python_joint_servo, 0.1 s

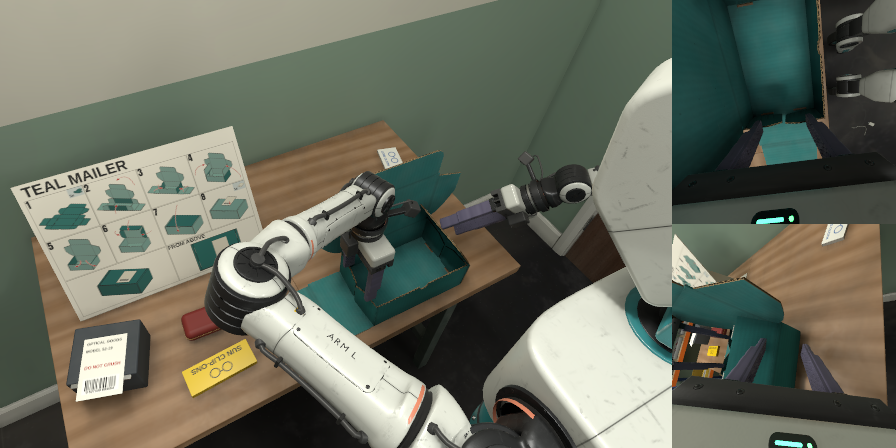R joints 82 64 -105 116 80 -23 60, 484 -131 90, 42 63 -66, 2 -73 -68, 65. L joints 102 30 -113 100 98 -71 -24, 456 129 86, 0 0 -100, -100 -1 0, 80. Torso joints 361. Base. Camera 44 428 890, 54 -31 -78, -45 -89 4
right.servo_j([1.424, 1.124, -1.831, 2.029, 1.402, -0.401, 1.054])
right.gripper.move(0.065)
left.servo_j([1.781, 0.532, -1.978, 1.737, 1.711, -1.245, -0.412])
left.gripper.move(0.080)
torso.move(0.361)
base.move(0.000, 0.000, 0.000)

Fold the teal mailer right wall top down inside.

right.servo_j([1.466, 1.035, -1.851, 2.043, 1.202, -0.493, 1.289])
right.gripper.move(0.056)
left.servo_j([1.754, 0.529, -1.997, 1.733, 1.684, -1.214, -0.409])
torso.move(0.360)
